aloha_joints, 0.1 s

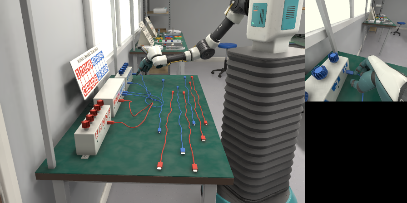R joints 11 35 70 -14 -72 131, 432 -645 52, 49 -28 -83, -50 -87 0, 6, tips 15 31 124, 16 60 125, 6 44 74, -10 41 66, -21 39 60. Torso joints 387. Base. Camera 1136 981 507, -42 -84 -35, -89 45 -1
[0.191, 0.619, 1.223, -0.237, -1.256, 2.289, 0.06, 0.015, 0.031, 0.124, 0.016, 0.060, 0.125, 0.006, 0.044, 0.074, -0.010, 0.041, 0.066, -0.021, 0.039, 0.060, 0.387, 0.000, 0.000, 0.000]

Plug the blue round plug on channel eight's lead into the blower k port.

[0.148, 0.658, 1.315, -0.190, -1.319, 2.272, 0.12, 0.015, 0.031, 0.124, 0.014, 0.071, 0.126, 0.006, 0.043, 0.074, -0.010, 0.040, 0.065, -0.021, 0.039, 0.060, 0.387, 0.000, 0.000, -0.001]
